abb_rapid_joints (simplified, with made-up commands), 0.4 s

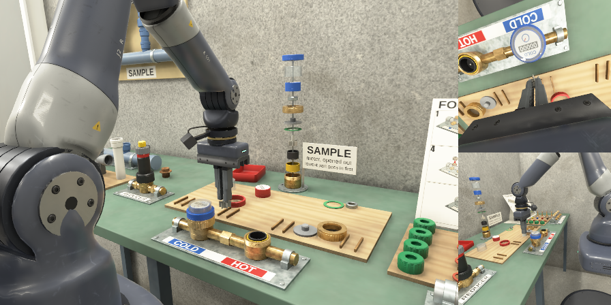R joints -7 33 97 0 50 7, 469 52 79, 0 0 -100, 1 100 0, 6. Torso joints 466. Base. Camera -89 -372 340, 79 57 -23, 58 -81 -4
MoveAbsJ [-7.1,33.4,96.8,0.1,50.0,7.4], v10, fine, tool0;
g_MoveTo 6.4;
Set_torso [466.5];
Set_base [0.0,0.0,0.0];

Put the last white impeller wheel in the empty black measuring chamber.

MoveAbsJ [6.6,26.5,107.0,-0.4,46.9,-6.1], v300, fine, tool0;
g_MoveTo 0.0;
